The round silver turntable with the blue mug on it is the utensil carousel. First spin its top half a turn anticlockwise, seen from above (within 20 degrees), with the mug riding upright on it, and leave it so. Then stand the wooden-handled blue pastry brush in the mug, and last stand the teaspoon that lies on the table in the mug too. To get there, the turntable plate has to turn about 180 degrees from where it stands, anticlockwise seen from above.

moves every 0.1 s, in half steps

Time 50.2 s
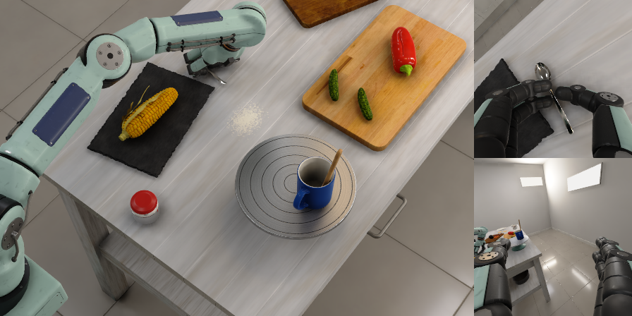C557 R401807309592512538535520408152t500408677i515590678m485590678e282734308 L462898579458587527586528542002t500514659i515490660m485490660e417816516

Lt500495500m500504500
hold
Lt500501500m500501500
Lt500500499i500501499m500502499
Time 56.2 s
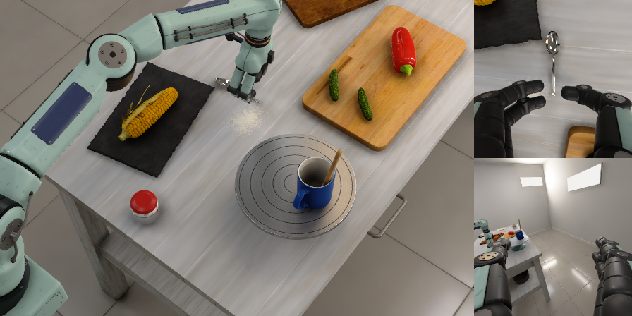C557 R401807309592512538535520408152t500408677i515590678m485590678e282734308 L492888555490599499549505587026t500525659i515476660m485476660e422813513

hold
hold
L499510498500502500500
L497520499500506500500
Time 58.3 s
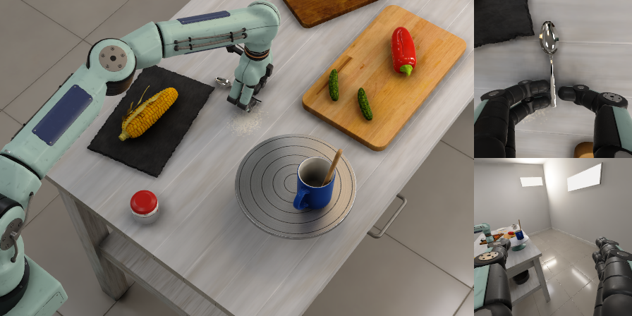C557 R401807309592512538535520408152t500408677i515590678m485590678e282734308 L492899555490599500553505584012t500519658i515485660m485484660e421819514

Lt500496500i500505500m500505500
Lt500496500i500505500m500505500
Lt500496501i500505500m500504501
Lm500504501
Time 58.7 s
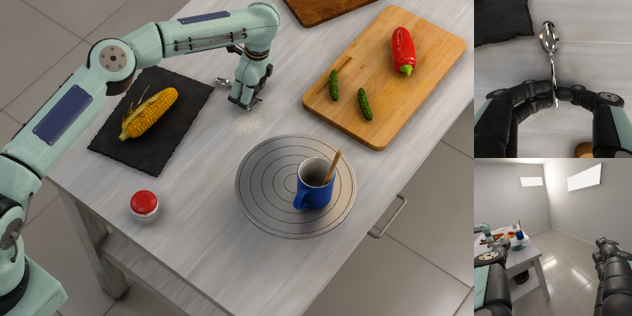C557 R401807309592512538535520408152t500408677i515590678m485590678e282734308 L492899555490599500553505584002t500515658i515490660m485490659e421819514

Lt500501500i500501499m500499500
Lt500499498i500502498m500500499
hold
L498500501t500497499i500503499m500502500
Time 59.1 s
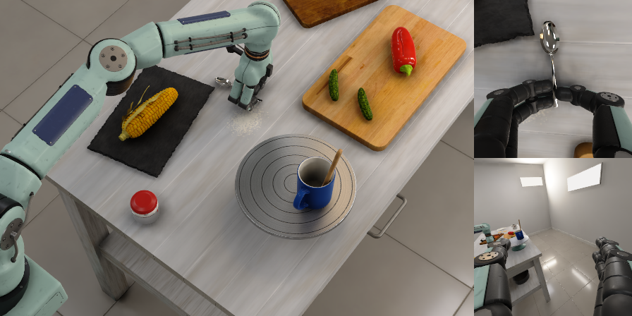C557 R401807309592512538535520408152t500408677i515590678m485590678e282734308 L492900555490599500553505585001t500514658i515491660m485490659e421819514

L498496501
L498490501
L500482500
L500474500
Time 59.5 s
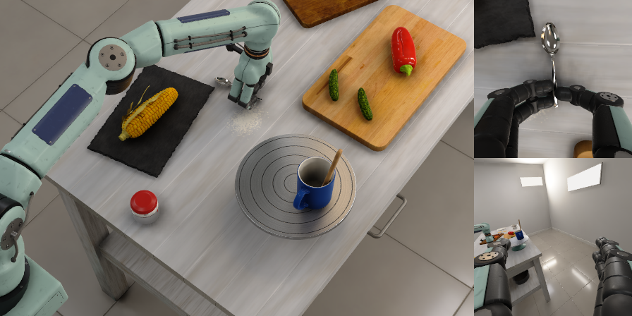C557 R401807309592512538535520408152t500408677i515590678m485590678e282734308 L492898555490599500553505585000t500514658i515492660m485491660e420818514

L500468500
L500460500
L500454500t500497498m500502499
L500462500
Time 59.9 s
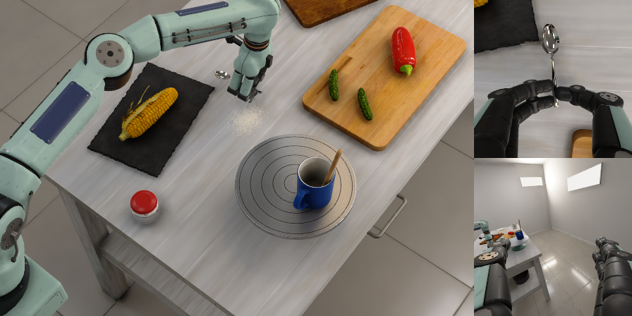C557 R401807309592512538535520408152t500408677i515590678m485590678e282734308 L492890555490599500553505585000t500514658i515492660m485491660e420814514

L499474498
L499488498
hold
hold
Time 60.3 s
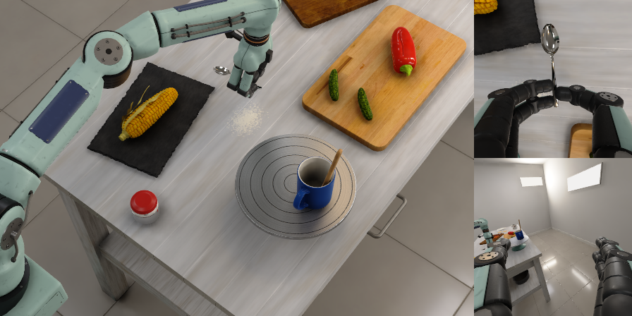C557 R401807309592512538535520408152t500408677i515590678m485590678e282734308 L492886555490599500553505585000t500514658i515492660m485492659e420812514

hold
L503490495
L505478490
L507464483499500498500
